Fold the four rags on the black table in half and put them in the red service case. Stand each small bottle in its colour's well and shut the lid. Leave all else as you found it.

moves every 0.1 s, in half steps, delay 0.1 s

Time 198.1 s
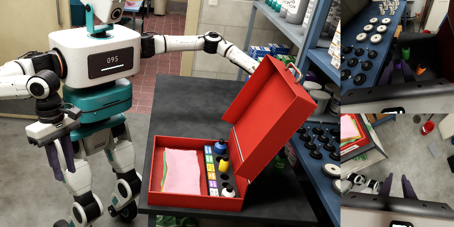C531 R442655411514598490443500418032e360607431 L628670500523571433405500468030e560608596

L504508492
L505512486
L505516482
L505518482
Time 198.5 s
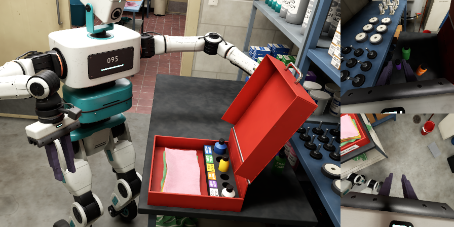C531 R442655411514598490443500418032e360607431 L629672498522571433405500468036e560609594

L505518482
L505518482
L507516482
L505514486
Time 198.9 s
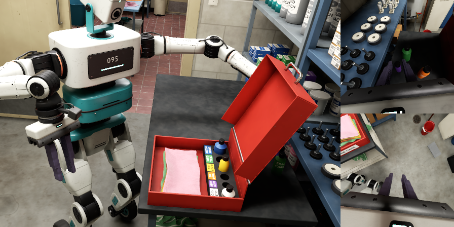C531 R442655411514598490443500418032e360607431 L630676494522571433405500468036e561612589

L502510490
hold
hold
hold
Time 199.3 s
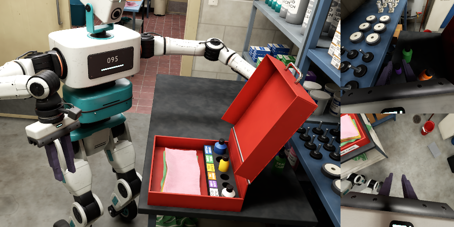C531 R442655411514598490443500418032e360607431 L631678492522571433405500468036e561613586

hold
L500500500500500500494
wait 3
L500502500500500500494
hold
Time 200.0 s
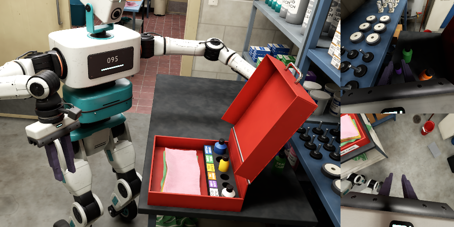C531 R442655411514598490443500418032e360607431 L631678492523571433405500468025e561613586

L500500500500500500494
hold
L500498500500500500494
hold
hold
